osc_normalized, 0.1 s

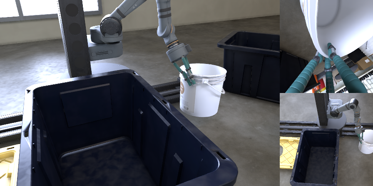R 412 -399 287, 26 -54 -80, 92 38 4, 15. Camera -221 -1277 774, 32 83 -46, 93 -38 -2

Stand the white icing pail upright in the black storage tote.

[-0.037, -0.050, 0.080, 0.016, -0.005, 0.027, 0.98]
